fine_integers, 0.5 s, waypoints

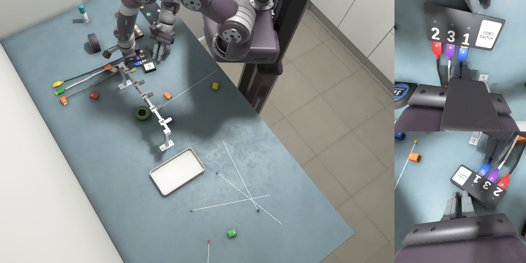R 334 28 21, 26 59 -76, 91 -41 -1, 13. L 448 68 18, 2 0 -100, -34 94 0, 6. Base. Camera 239 924 1292, -5 -39 -92, -100 2 5
33359,2772,2117,-22166,-14267,-8092,1345,44821,6836,1835,-5404,30746,-11,599,0,0,0

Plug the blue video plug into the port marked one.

34258,3209,1849,-22201,-14345,-8086,1447,43632,6517,1721,-5443,30919,-8,0,-25,11,3
